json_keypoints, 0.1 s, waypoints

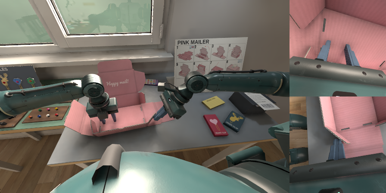R 333 -136 55, 2 57 -82, 100 -3 1, 0. L 402 73 15, 2 0 -100, -2 -100 0, 39. Base. Head -15 45. Camera 106 -22 431, 69 -18 -70, -26 -97 0
{"right": {"points": [330.2, -204.7, 153.9, 323.1, -136.1, 55.2, 343.1, -136.7, 55.3]}, "left": {"points": [400.2, 73.6, 134.8, 402.0, 43.5, 14.9, 403.0, 102.5, 14.6]}, "base": [0.0, 0.0, 0.000], "head": [-0.261, 0.783]}

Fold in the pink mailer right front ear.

{"right": {"points": [352.4, -172.3, 163.5, 345.2, -114.5, 58.1, 365.1, -115.2, 58.3]}, "left": {"points": [400.5, 78.1, 118.0, 401.4, 48.3, -2.1, 402.5, 108.2, -2.0]}, "base": [-0.5, -0.1, -0.001], "head": [-0.251, 0.769]}
